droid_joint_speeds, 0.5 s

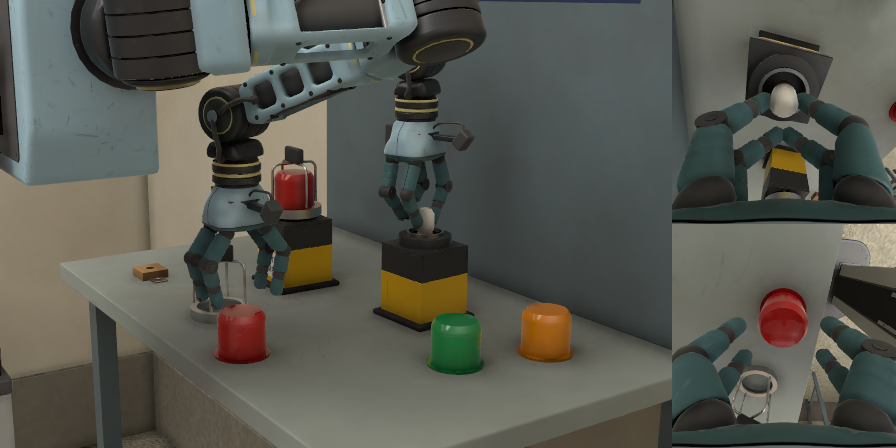R joints 96 16 -117 131 -103 67 111, 246 -26 88, 0 1 -100, -100 -9 0, 68, tips 19 -43 131, 19 42 131, -19 42 131, -19 -42 131. L joints 88 6 -96 65 -89 83 -104, 528 -7 146, 0 0 -100, -96 -29 0, 19, tips 19 17 131, 19 -18 131, -19 -6 127, -19 5 127. Torso joints 778. Base. Camera -269 -1104 453, 51 83 -23, 85 -52 0

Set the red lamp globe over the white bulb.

[0.00, 0.00, 0.00, 0.00, 0.00, 0.00, 0.00, 0.38, 0.000, 0.000, 0.000, 0.000, 0.000, 0.000, 0.000, 0.000, 0.000, 0.000, 0.000, 0.000, -0.01, -0.09, 0.01, -0.18, 0.00, 0.01, -1.27, 0.97, 0.000, 0.000, 0.000, 0.000, 0.000, 0.000, 0.000, 0.000, 0.000, 0.000, 0.000, 0.000, 0.000, 0.000, 0.000, 0.000]
